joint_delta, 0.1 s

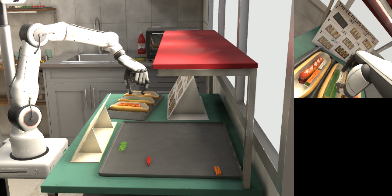R joints -48 7 97 -60 75 51, 523 338 90, 0 -9 -100, 98 -20 1, 28, tips 21 33 176, 22 100 177, 9 64 89, -14 61 79, -31 59 72. Torso joints 341. Base. Camera 720 -1406 540, -8 96 -27, 100 8 -2

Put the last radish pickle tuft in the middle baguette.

R490511490501505509485t501506499i501494499m500500500r500500500l501500500 B500500500
